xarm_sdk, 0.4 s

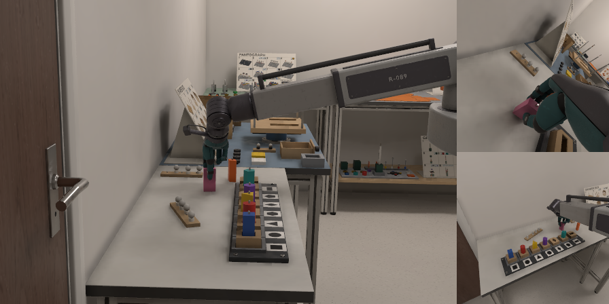R 735 -158 54, 0 0 -100, 14 -99 0, 21, tips 15 30 123, 24 66 123, 7 65 123, -9 31 79, -18 32 70. Base. Camera 626 1568 504, 3 -98 -22, -100 -3 2
arm.set_servo_cartesian([734.9, -158.0, 54.5, 179.8, 0.0, 7.8])
arm.set_gripper_position(190)
arm.move_thumb(15.4, 29.7, 122.5)
arm.move_index(24.1, 65.7, 123.2)
arm.move_middle(6.5, 65.2, 123.1)
arm.move_ring(-9.1, 31.1, 78.5)
arm.move_little(-18.3, 32.2, 70.0)
base.move(0.0, 0.0, 0.0)

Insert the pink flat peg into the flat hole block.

arm.set_servo_cartesian([735.4, -157.7, 51.0, 179.8, -0.1, 7.9])
arm.set_gripper_position(0)
arm.move_thumb(15.4, 32.5, 121.4)
arm.move_index(24.2, 57.9, 122.1)
arm.move_middle(6.6, 59.1, 123.0)
arm.move_ring(-9.1, 30.9, 78.0)
arm.move_little(-17.9, 32.5, 70.1)
base.move(-0.1, 0.0, 0.0)
